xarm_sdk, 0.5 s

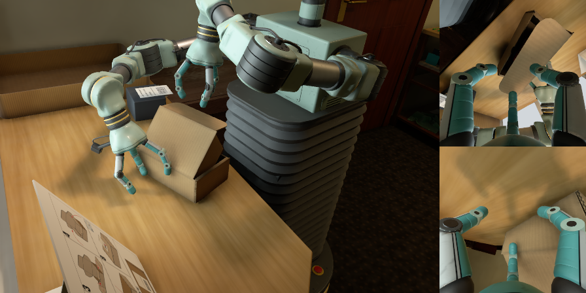R 557 0 882, -22 42 -88, -95 -31 8, 94, tips 0 -55 146, 48 28 147, -47 28 146. L 373 -47 1043, 21 6 -98, 25 96 11, 65, tips 0 42 147, 34 -20 147, -35 -20 147. Base. Camera 898 682 1482, -54 -64 -55, -79 61 6
right.set_servo_cartesian([557.0, -0.1, 882.3, 174.6, 28.0, -74.3])
right.set_gripper_position(563)
right.move_thumb(0.0, -55.2, 146.4)
right.move_index(47.8, 27.6, 146.7)
right.move_middle(-47.1, 27.9, 146.5)
left.set_servo_cartesian([372.9, -46.6, 1043.2, 173.7, 10.6, 164.1])
left.set_gripper_position(386)
left.move_thumb(0.0, 41.6, 147.1)
left.move_index(34.1, -19.8, 147.0)
left.move_middle(-34.5, -19.7, 146.7)
base.move(0.0, 0.0, 0.0)

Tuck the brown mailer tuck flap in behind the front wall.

right.set_servo_cartesian([556.9, -0.1, 882.4, 174.5, 28.0, -74.3])
right.set_gripper_position(562)
right.move_thumb(0.0, -55.3, 146.4)
right.move_index(48.0, 28.1, 146.7)
right.move_middle(-47.2, 27.9, 146.4)
left.set_servo_cartesian([408.7, -33.8, 1041.4, 179.1, 1.4, 164.6])
left.set_gripper_position(560)
left.move_thumb(0.0, 54.5, 147.0)
left.move_index(47.5, -28.0, 146.8)
left.move_middle(-47.9, -27.9, 146.5)
base.move(-0.1, -0.2, 0.0)
